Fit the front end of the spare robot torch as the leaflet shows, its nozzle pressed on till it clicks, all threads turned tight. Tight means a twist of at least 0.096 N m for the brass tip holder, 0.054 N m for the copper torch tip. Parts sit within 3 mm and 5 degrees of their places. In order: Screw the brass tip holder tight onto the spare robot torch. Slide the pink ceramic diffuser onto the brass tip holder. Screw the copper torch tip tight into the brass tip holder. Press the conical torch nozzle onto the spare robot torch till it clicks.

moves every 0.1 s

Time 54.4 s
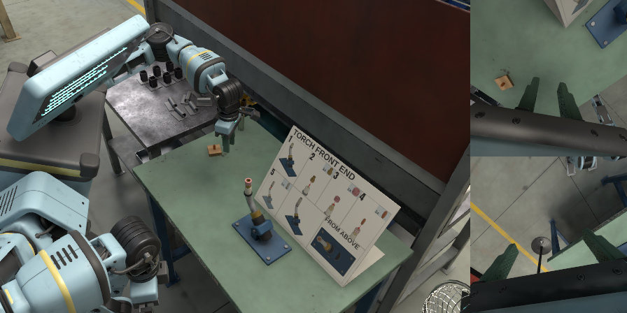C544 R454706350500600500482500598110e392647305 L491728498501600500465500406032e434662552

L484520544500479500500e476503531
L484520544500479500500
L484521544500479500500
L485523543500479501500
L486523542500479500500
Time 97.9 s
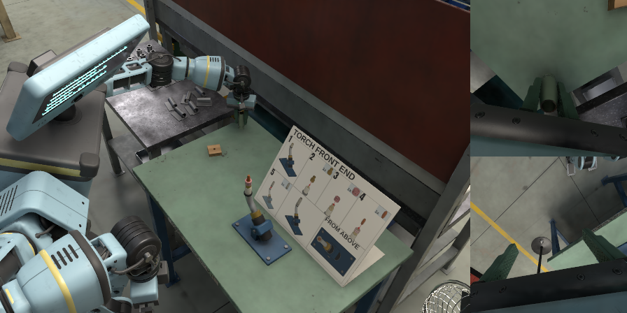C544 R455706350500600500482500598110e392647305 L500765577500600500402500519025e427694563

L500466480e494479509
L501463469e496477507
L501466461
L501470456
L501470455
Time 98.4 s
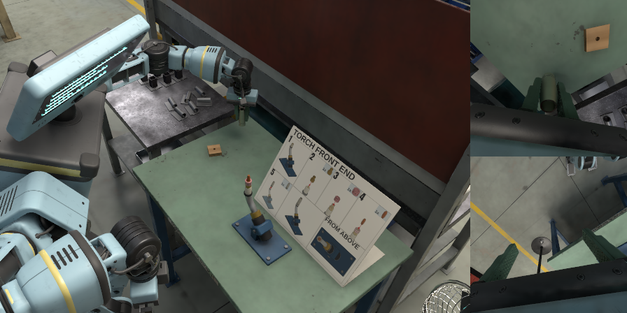C544 R454706350500600500482500598110e392647305 L501748560500600500402500519025e425684566

L501473454
L502474454
L502474454
L501474453
L501475453
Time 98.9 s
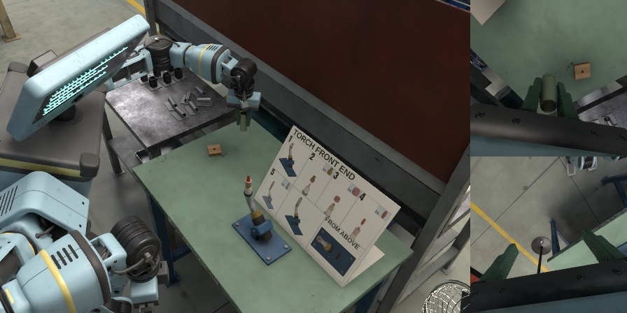C544 R454706350500600500482500598110e392647305 L503732532500600500402500519025e430677560

L501476452e514485481
L502476452
L502476452
L502477452
L501477452
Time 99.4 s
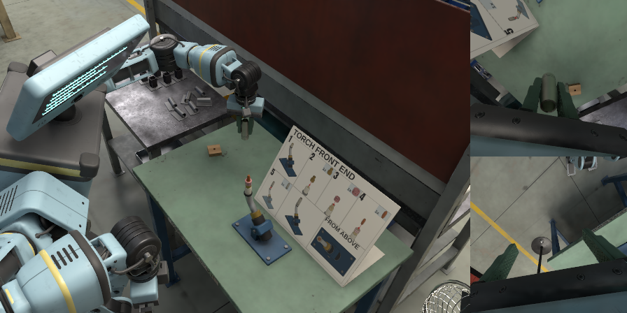C544 R454706350500600500482500598110e392647305 L504719505500600500402500519025e438670548

L501478452
L502479452
L502479451
L502480451
L502481451
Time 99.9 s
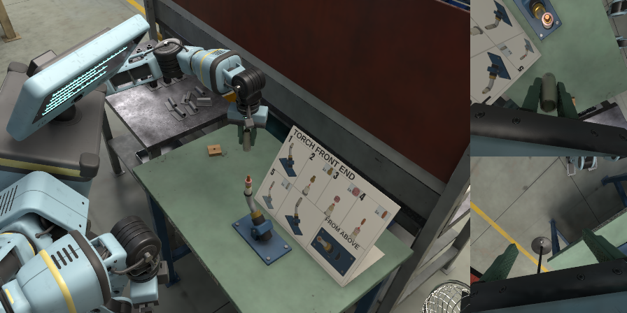C544 R454706350500600500482500598110e392647305 L505708481500600500402500519025e446664529

L502483450
L501488453
L501493459
L501503470
L501512481
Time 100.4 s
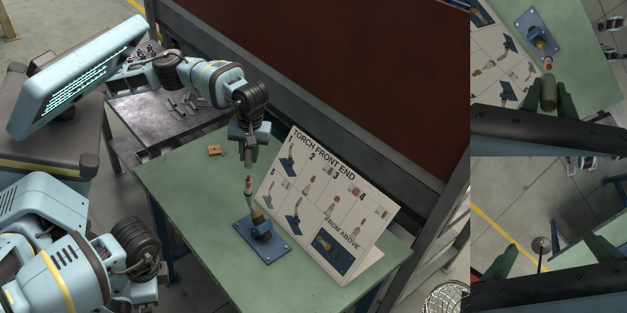C544 R454707350500600500482500598110e392647305 L506704458500600500402500519025e449661508

L501514491
L501510498
L500506500
hold
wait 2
L500501500
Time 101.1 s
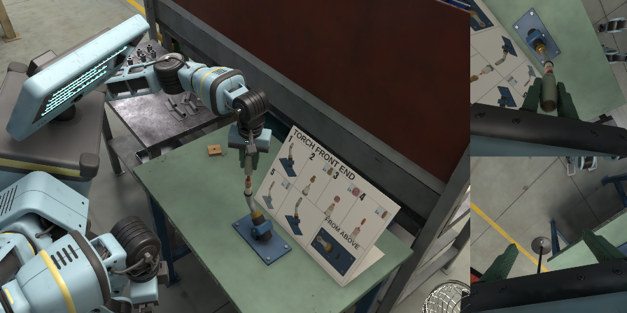C544 R454706350500600500482500598110e392647305 L507708456500600500402500519025e450664507

L500503501
L500505501
L500505501
L500505501
L500506500
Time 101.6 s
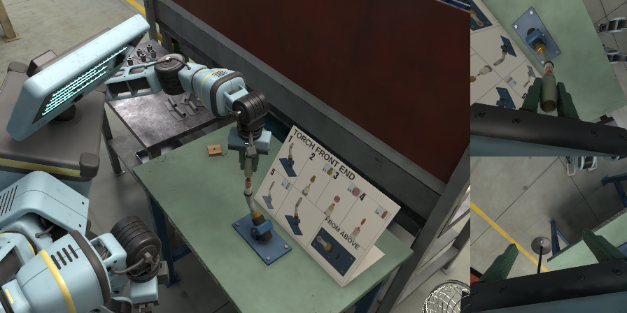C544 R454706350500600500482500598110e392647305 L507711456500600500402500519025e450665508

L500506500
L500505500
L500505500
L500506500e500499500
L500506500
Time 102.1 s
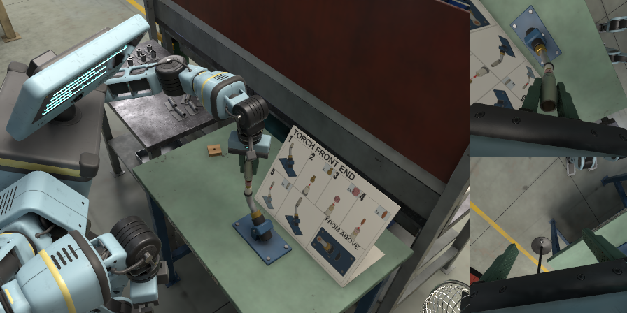C544 R454706350500600500482500598110e392647305 L507714456500600500402500519025e450666508

L500504500
L500506500
L500505500
L500505500
L500505500
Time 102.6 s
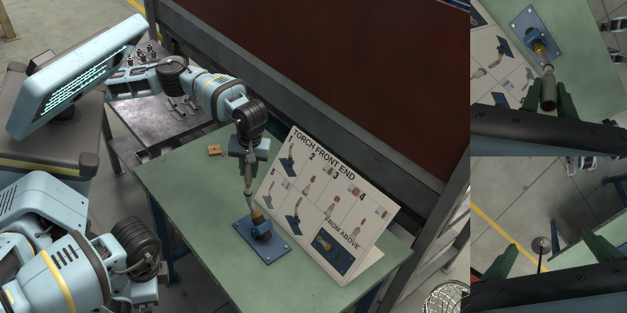C544 R454707350500600500482500598110e392646305 L507717456500600500402500519025e450667508

L500506500
L500506500
L500505500
L500505500
L500505500
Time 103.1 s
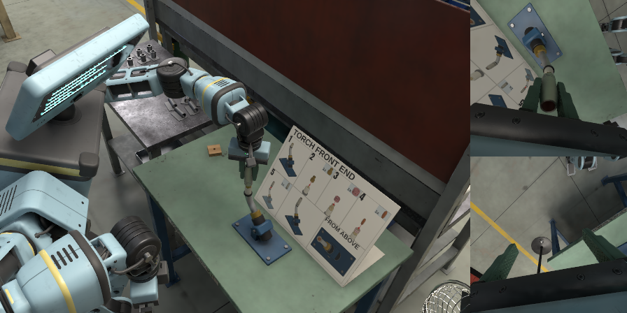C544 R454706350500600500482500598110e392646305 L507720456500600500402500519025e451669509

L500505500
L500505500
L500506500
L500506500
L500505500
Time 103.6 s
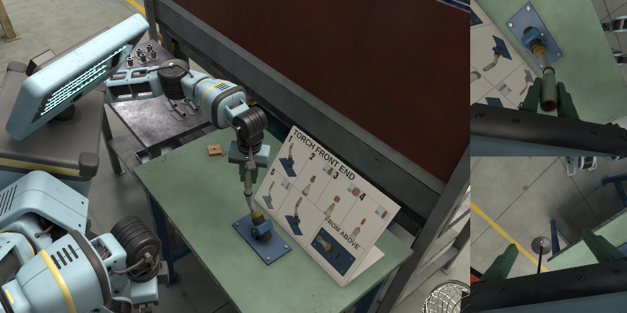C544 R454706350500600500482500598110e392646305 L507724456500600500402500519025e451670509

L499504500
hold
hold
hold
L500505500
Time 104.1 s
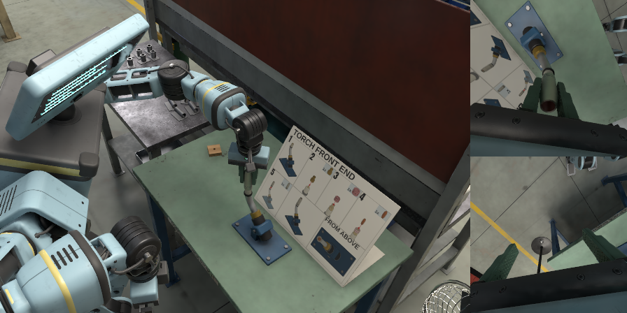C544 R454706350500600500482500598110e392646305 L507725456500600500402500519025e451671509

L500510500
L500512500
L500512500
L500512500
L500513500
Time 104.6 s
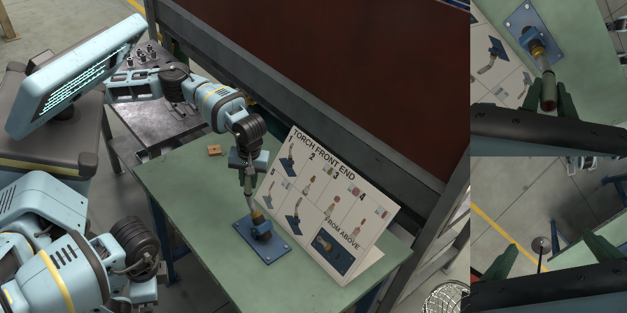C544 R454706350500600500482500598110e392646305 L507729456501600500402501519025e451673510

L500515500
L500512500
L500511500
hold
hold
L500504500
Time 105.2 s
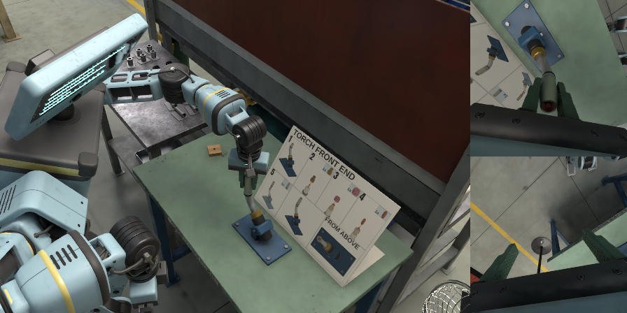C544 R454707350500600500482500598110e392646304 L507730456501600500402501519025e451674509

L500499500
L500497500
hold
hold
hold
L500500500
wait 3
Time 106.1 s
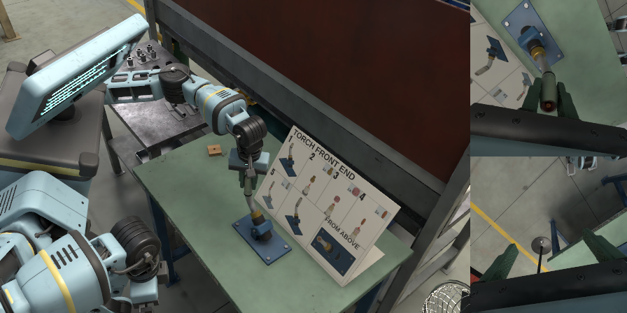C544 R454706350500600500482500598110e392646305 L507730456500600500402500519025e451674509

L500500500500500500517
hold
hold
hold
L500500500
L499493500
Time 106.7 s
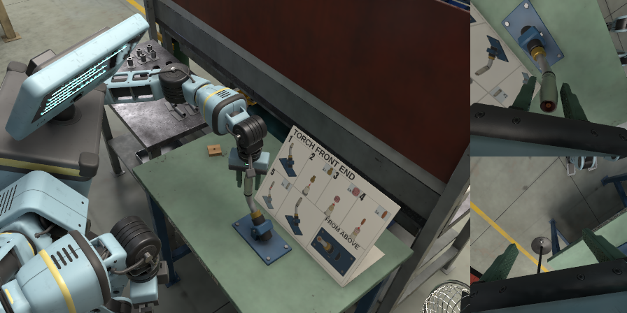C544 R454706350500600500482500598110e392646305 L507730456500600500402500519042e451674509

L499484500
L500475500
L500470500
L496466503
L489466505
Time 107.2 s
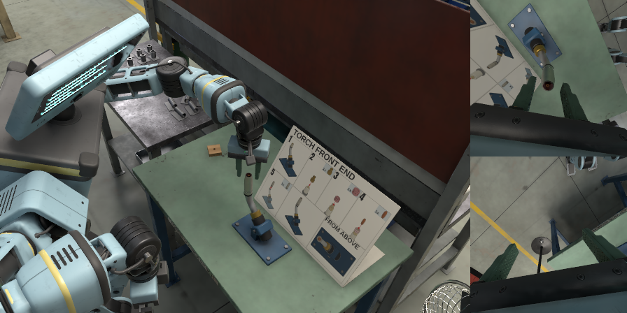C544 R454706350500600500482500598110e392646305 L506716456500600500402500519042e450667509

L478474511
L468486516
L467494517
L471496514
L478497510
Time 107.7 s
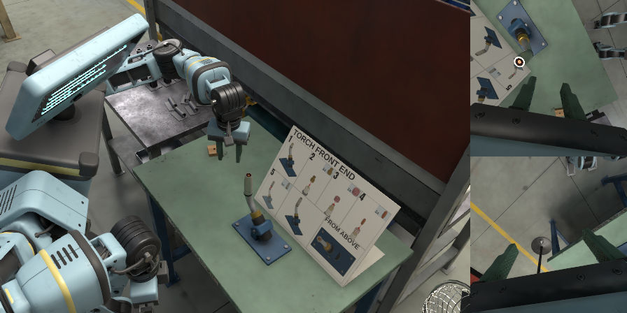C544 R454706351500600500482500598110e392647305 L491708463501600500402501519042e446661526

L485498507
L492499504500500501500
hold
hold
hold
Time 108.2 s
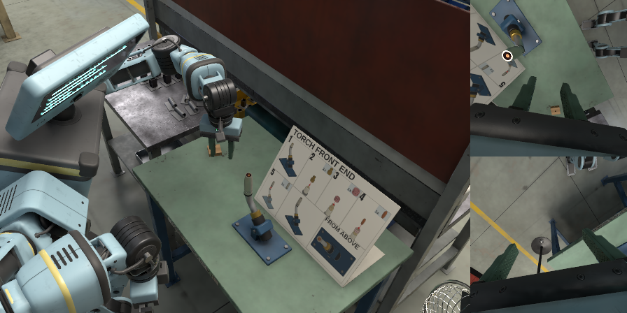C544 R454706350500600500482500598110e392646305 L487707465500600500402500519042e445661529

hold
hold
hold
hold
hold
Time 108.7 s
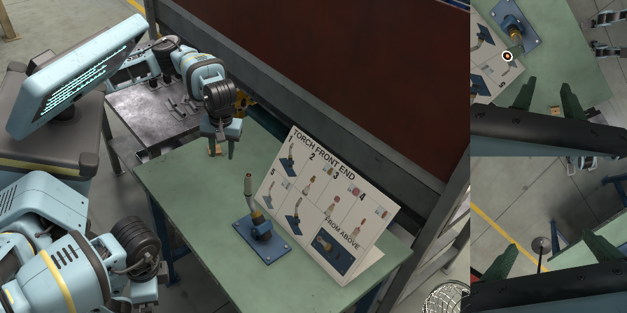C544 R454706350500600500482500598110e392646305 L487707465500600500402500519042e445661529

done
